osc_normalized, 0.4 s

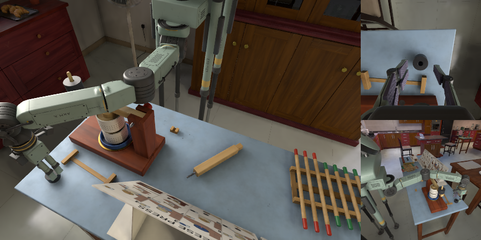R 873 -165 862, 0 0 -100, -3 -100 0, 60. Base. Camera 1020 371 1518, -62 -25 -75, -41 91 3

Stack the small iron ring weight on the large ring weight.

[-0.002, -0.003, -0.109, 0.001, -0.004, -0.001, -0.01, 0.002, 0.000, 0.000]
